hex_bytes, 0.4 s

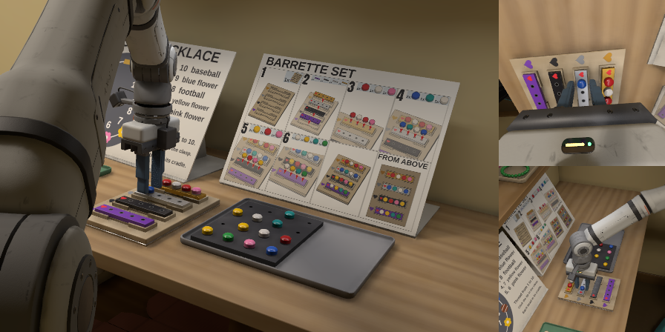R -156 374 997, -1 100 -1, 49 1 87, 29. Camera 419, 2 31 95, 100 -8 0

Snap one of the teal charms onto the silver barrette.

5DF85A6D8800800800BBA
